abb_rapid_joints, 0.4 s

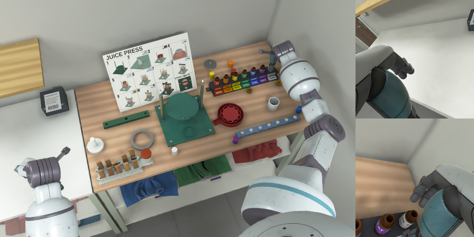R joints -22 58 53 61 34 -60 40, 201 -1117 89, 2 -3 -100, 8 -100 3, 59, tips 21 18 153, 34 97 154, 9 98 154. L joints 69 13 -48 86 27 -94 45, 808 -33 291, 0 0 -100, -100 0 0, 119, tips 21 13 152, 30 -130 154, 6 -130 154. Torso joints 568. Base. Camera 157 163 1406, 23 -48 -84, -91 -41 -1
T_ROB_R: MoveAbsJ [-21.9,58.2,52.7,60.9,33.5,-60.1,39.9], vmax, fine, tool0;
T_ROB_R: g_MoveTo 58.7;
T_ROB_R: Set_thumb [21.3,18.4,152.9];
T_ROB_R: Set_index [33.5,97.3,154.2];
T_ROB_R: Set_middle [8.7,97.5,154.3];
T_ROB_L: MoveAbsJ [69.0,12.7,-48.1,85.6,26.8,-93.9,45.2], vmax, fine, tool0;
T_ROB_L: g_MoveTo 119.0;
T_ROB_L: Set_thumb [21.4,13.5,151.9];
T_ROB_L: Set_index [29.9,-129.6,153.6];
T_ROB_L: Set_middle [5.8,-130.2,154.5];
Set_torso [568.2];
Set_base [0.0,0.0,0.0];

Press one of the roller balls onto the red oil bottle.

T_ROB_R: MoveAbsJ [-22.0,58.2,51.2,60.2,33.9,-58.8,40.7], vmax, fine, tool0;
T_ROB_R: g_MoveTo 59.6;
T_ROB_R: Set_thumb [21.4,17.5,153.0];
T_ROB_R: Set_index [33.7,97.1,154.2];
T_ROB_R: Set_middle [8.7,98.1,154.3];
T_ROB_L: MoveAbsJ [68.9,12.7,-48.1,85.7,26.8,-93.9,45.2], vmax, fine, tool0;
T_ROB_L: Set_thumb [21.3,13.5,151.9];
T_ROB_L: Set_index [30.0,-129.5,153.6];
T_ROB_L: Set_middle [5.8,-130.1,154.5];
Set_base [0.0,0.1,0.0];
